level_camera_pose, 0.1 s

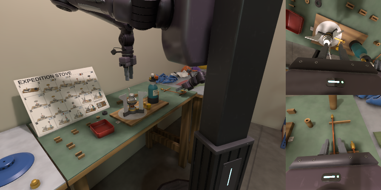R 268 387 1093, -61 57 54, 66 0 75, 26. L -87 211 827, 0 100 0, 44 0 90, 33. Base. Camera 434, -1 36 93, 100 4 0
R567597523439557554566500575026 L478553457500600500544500590033 B500500500

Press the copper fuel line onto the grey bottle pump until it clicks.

R567597523439557555567500575026
